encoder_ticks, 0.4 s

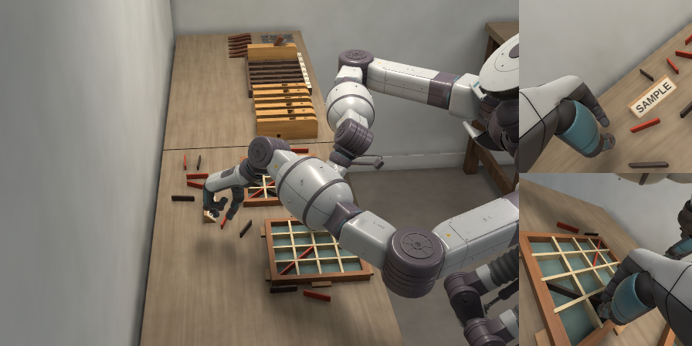R joints 124 44 -90 126 55 -62 56, 654 19 32, 8 7 -99, 80 59 10, 0, tips 21 47 153, 24 69 155, 8 55 83. L joints 122 29 -79 87 57 -70 49, 924 25 85, 7 -2 -100, -98 19 -7, 5, tips 22 -40 153, 24 -76 155, 9 -54 93. Torso joints 301. Base. Camera 898 1373 1109, -5 -83 -55, -100 7 -2
3461,2543,1028,3487,2679,1342,2679,0,21,47,153,24,69,155,8,55,83,3434,2383,1152,3033,2693,1247,2601,5,22,-40,153,24,-76,155,9,-54,93,301,0,0,2048

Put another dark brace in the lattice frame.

3454,2543,1026,3487,2670,1345,2681,0,21,48,153,24,68,155,8,55,83,3434,2383,1152,3033,2693,1248,2601,5,22,-40,153,24,-76,155,9,-55,92,301,0,0,2048
